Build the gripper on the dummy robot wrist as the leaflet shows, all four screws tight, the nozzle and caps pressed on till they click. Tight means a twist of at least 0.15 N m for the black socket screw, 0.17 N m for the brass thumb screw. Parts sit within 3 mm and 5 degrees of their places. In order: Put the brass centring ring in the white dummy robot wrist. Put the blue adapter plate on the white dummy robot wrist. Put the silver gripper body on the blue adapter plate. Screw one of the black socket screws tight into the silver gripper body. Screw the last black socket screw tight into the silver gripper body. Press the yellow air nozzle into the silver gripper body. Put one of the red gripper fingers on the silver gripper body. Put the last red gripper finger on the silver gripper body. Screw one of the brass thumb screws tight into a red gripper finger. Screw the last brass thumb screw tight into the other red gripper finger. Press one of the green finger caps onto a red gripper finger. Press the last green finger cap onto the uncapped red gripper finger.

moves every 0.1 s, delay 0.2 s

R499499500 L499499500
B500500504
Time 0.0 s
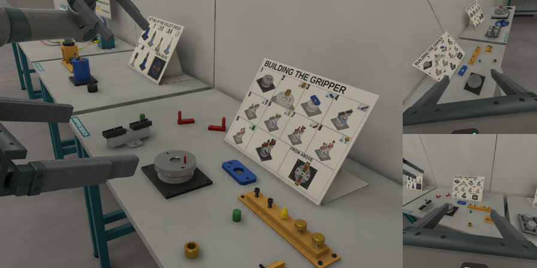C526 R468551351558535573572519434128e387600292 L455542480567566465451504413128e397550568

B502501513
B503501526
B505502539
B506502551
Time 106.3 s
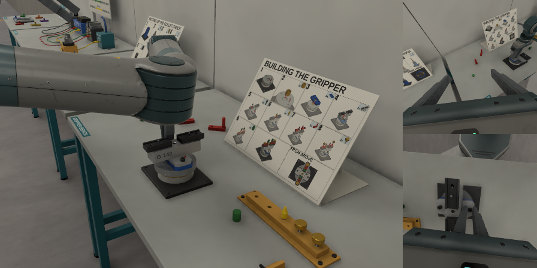C526 R476619476500600500446500584016e484549391 L397542556574566514516504401128e297550588

R499499498500450500500
R500499498500471500500
R500499498
R500499499500496500484
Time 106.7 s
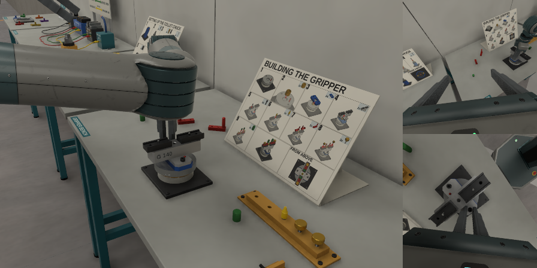C526 R476619476500600500403500524016e484547391 L398542556574566514515504401128e297550588

hold
hold
hold
hold
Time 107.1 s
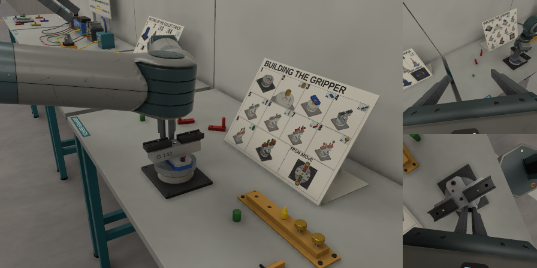C526 R476619476500600500401500514012e484547391 L397542556574566514515504401128e297550588

hold
R500499499501523500500
R500499499501547500500
R500499499500567500500
R500499499500574500500
R501499499500576500500
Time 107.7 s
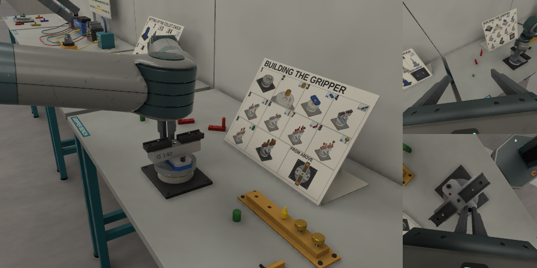C526 R476619476500600500408500540012e484548391 L397542556574566514515504401128e297550588

R501499499500577500500e499505502
R501499499500577500500
R501499499500578499500
R501499499500578499500
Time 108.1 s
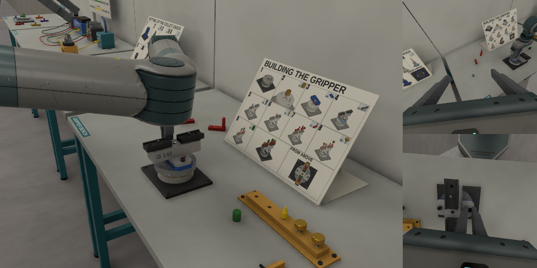C526 R476619476499600500466500594012e484550391 L397542556574566514515504401128e297550588

R501499499500578499500
R501499499500577499500
R501499498500577500500
R501499498500577500500
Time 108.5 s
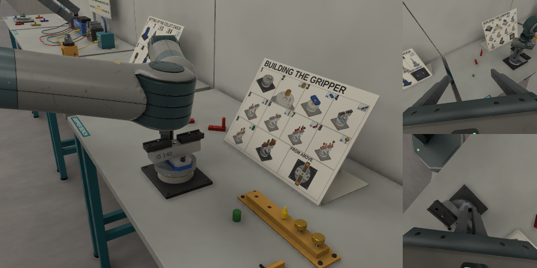C526 R476619476500600500547500588012e483552391 L397542556574566514516504401128e297550588

R501499498500578500500
R501499498500578500500
R501499498500578499500e499506502
R500499498500577500500
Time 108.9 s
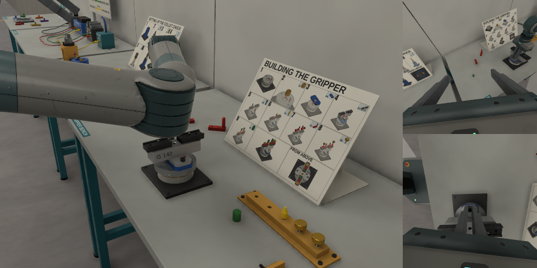C526 R476620476499600500597500524012e483555391 L397542556574566514516504401128e297550588

R500499498499577500500
R500499498499577500500
R500499498499578500500
R500499498500578500500
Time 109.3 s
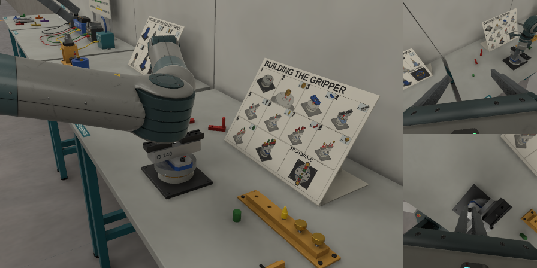C526 R476620476500600500583500444012e482557391 L398543556574566514515504401128e297550588

R500499498500578499500
R500499498500577499500
R500499498500576500500
R500499499500572500500
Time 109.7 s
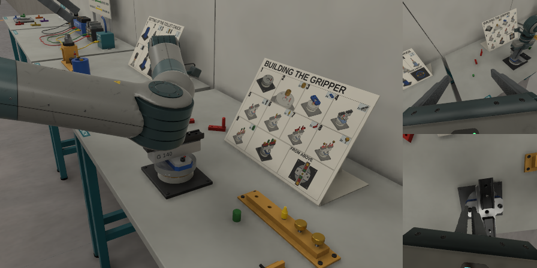C526 R476619476500600500515500401011e482561391 L397542556574566514515504401128e297550588

R500499499500564500500
R500499499500545500500
hold
hold
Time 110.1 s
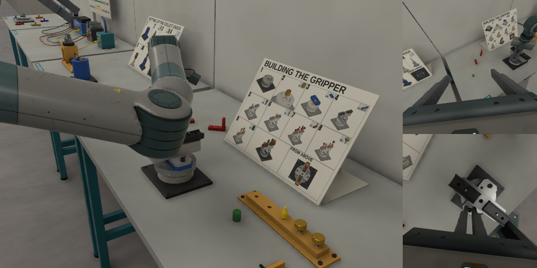C526 R476619476500600500443500418012e481564391 L398542556574566514515504401128e297550588

hold
R499499499500501500500
hold
hold
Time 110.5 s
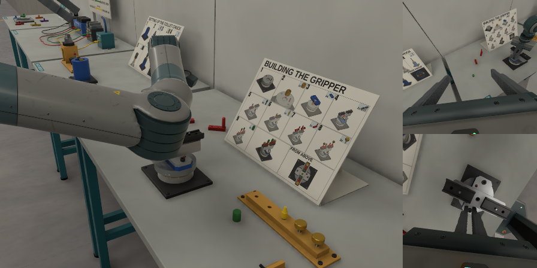C526 R477619475500600500432500427012e480565391 L398542556574566514515504401128e297550588

R500499499500500500514
R500499498500500500504
hold
hold
hold
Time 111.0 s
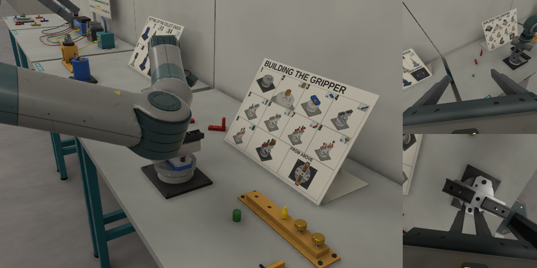C526 R477619476500600500432500427020e480565392 L398542556574566514516504401128e297550588

hold
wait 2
R500499499500500500484
hold
hold
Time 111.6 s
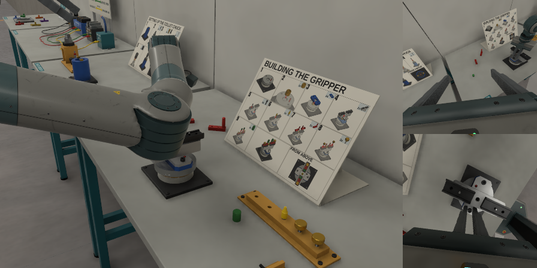C526 R477619475500600500432500427016e480565391 L397542556574566514515504401128e297550588

hold
R500499499500507500500
R500499499500520500500
R500499499500533500500
R499499499501541500500
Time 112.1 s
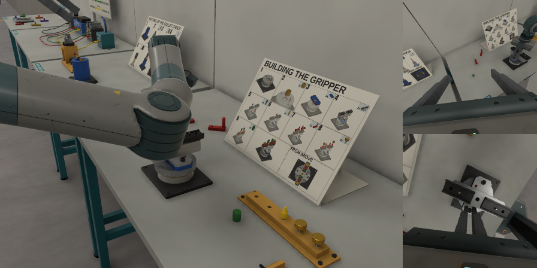C526 R477619475500600500430500429012e480565392 L397542556574566514515504401128e297550588

R499499500501537500500
R500499500501525500500
hold
hold
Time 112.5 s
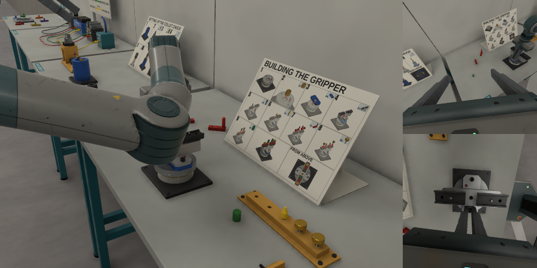C526 R476619475500600500408500460011e480568392 L398542556574566514515504401128e297550588

hold
hold
R501499499500501499514
R501499499500501499505
hold
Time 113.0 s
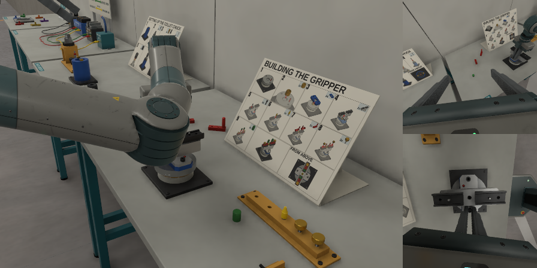C526 R476619475500600500406500466011e479568392 L397542556574566514516504401128e297550588

hold
hold
hold
R499494499
R499486499
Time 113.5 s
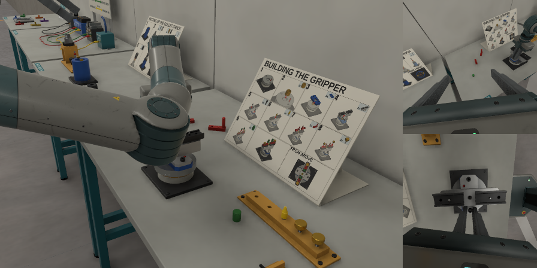C526 R477619475500600500406500467016e479568392 L397542556574566514515504401128e297550588

R500469499e507475502
R503455496500498500500e511458500
R516447484500491500500e515440485
R531449471500482501528e513445472
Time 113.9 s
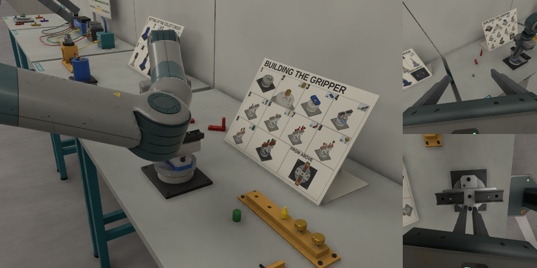C526 R477614475500600500406500467016e480566392 L398542556574566514515504401128e297550588

R546461458500472501500
R555474450500463501500
R559486446500458500500
R561492445500455500500
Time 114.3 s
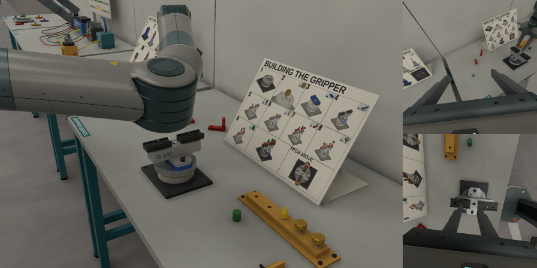C526 R486600467500600500414500449044e484549385 L397542556574566514515504401128e297550588

R561496445500454500500
R561497445500454500500
R562499445500454499500
R562502445500454499500
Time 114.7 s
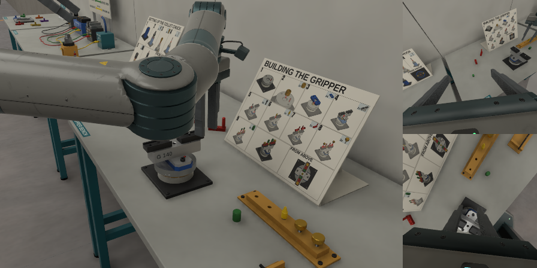C526 R505597450499600500447499415044e484545371 L398542556574566514515504401128e297550588

R562507445500454499500
R561512445500454499500
R559520446500454499500
R556528449501455499500
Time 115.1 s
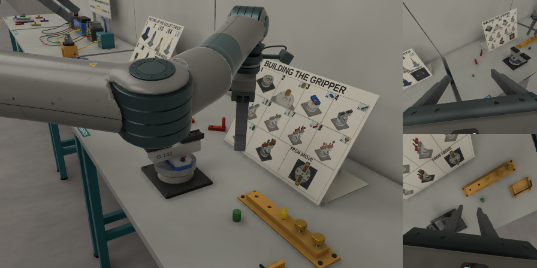C526 R525598434499600500494500400044e483543362 L398542556574566514515504401128e297550588

R548538456500461499500
R539544465500470499500
R525541477500480498500
R514533487
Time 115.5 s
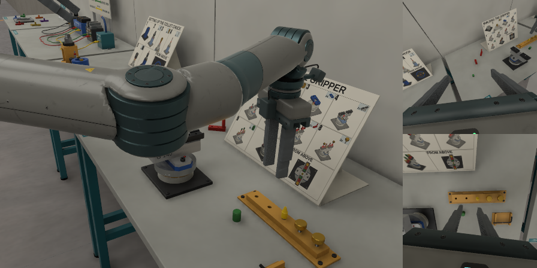C526 R542607418499600500539501408044e482545358 L398542556574566514515504401128e297550588

R506520494
hold
hold
R499500500
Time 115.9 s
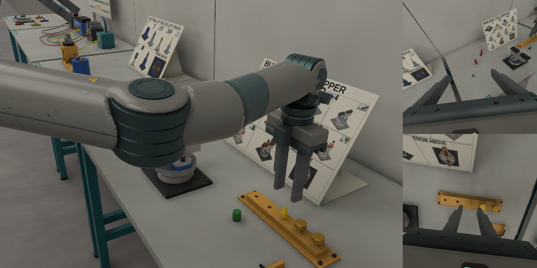C526 R547617414500600500551500414044e482549359 L398542556574566514515504401128e297550588

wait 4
R499499500
hold
hold
R498503500
R498508500500500500488
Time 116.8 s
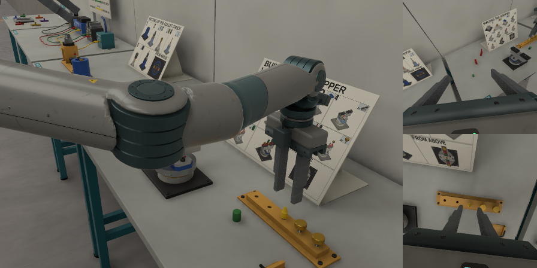C526 R547618414500600500550500414044e482550358 L398542556574566514515504401128e297550588

R498517500
R499525499
R499530499
R499531499
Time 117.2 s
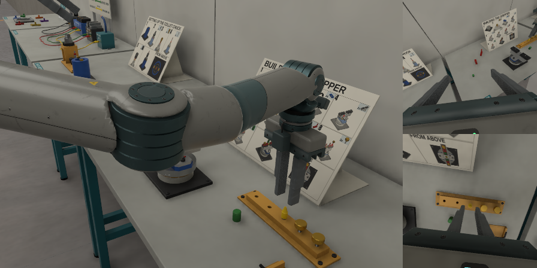C526 R547621414500600500550500414032e482551359 L398542556574566514515504401128e297550588

R499524500
R499518500
R499509500500500500500
hold
